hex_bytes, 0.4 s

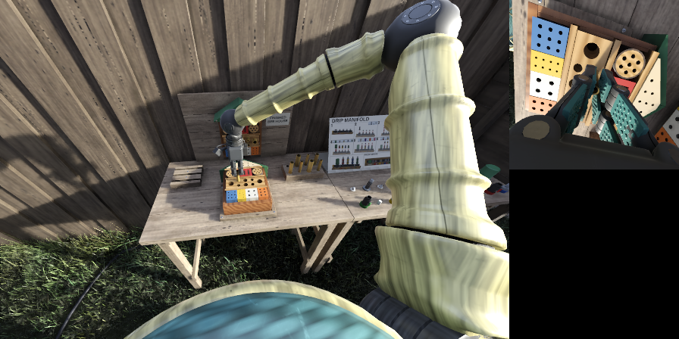R -76 508 555, 0 100 1, -12 -1 99, 7. Base. Camera 669, 0 67 74, 100 0 0

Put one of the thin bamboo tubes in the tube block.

7FC7FA9D9800800800FFF800800800
